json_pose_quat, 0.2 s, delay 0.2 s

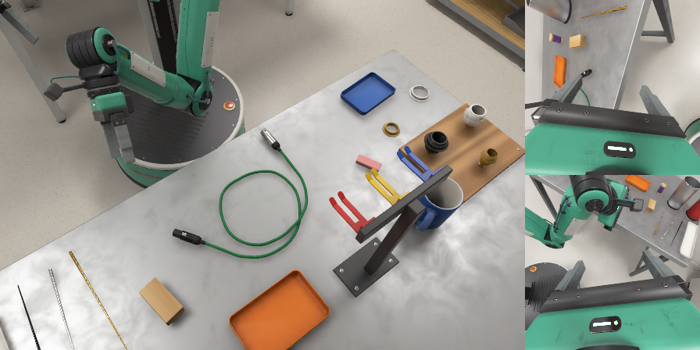R 504 13 221, 16 75 -64, 95 4 29, 110. L 587 261 91, 58 41 -71, -36 -65 -67, 110. Camera 953 667 794, -50 -15 -85, -32 95 3
{"right": {"position": [0.504, 0.013, 0.221], "rotation": [0.198, -0.580, -0.694, -0.378], "gripper": 0.110}, "left": {"position": [0.587, 0.261, 0.091], "rotation": [0.307, -0.878, 0.287, -0.229], "gripper": 0.110}}

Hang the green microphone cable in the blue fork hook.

{"right": {"rotation": [0.197, -0.580, -0.694, -0.378]}, "left": {"position": [0.612, 0.322, 0.108], "rotation": [0.309, -0.893, 0.328, 0.000]}}
